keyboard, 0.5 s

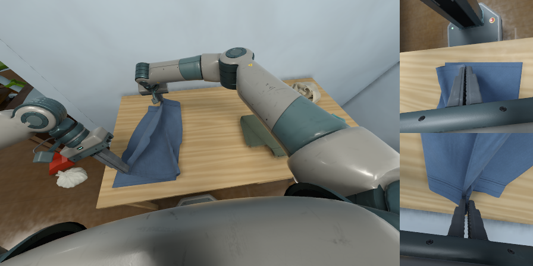R -226 545 583, -6 89 45, -99 0 -15, 7. L -273 477 150, 41 88 -23, -90 35 -25, 2. Base. Head -9 57. Camera 1436, 0 84 54, 100 0 0

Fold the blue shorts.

R> a19 f27 s3 L> a36 f53 s7 i8 q1 l5 x2
